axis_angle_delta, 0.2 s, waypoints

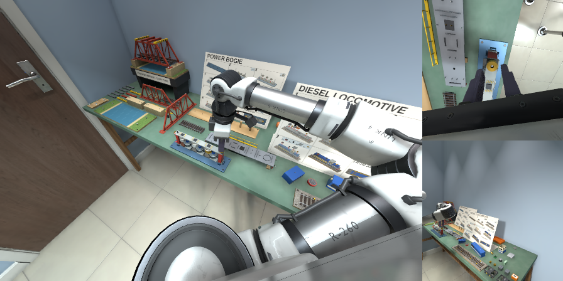R 572 -137 121, -1 0 -100, -93 37 0, 30. Base. Camera 247 -19 513, 66 -16 -73, -23 -97 0

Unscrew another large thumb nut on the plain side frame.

position: 0.0 0.0 -0.7; rotation: -1.00 0.08 -0.02 0.2
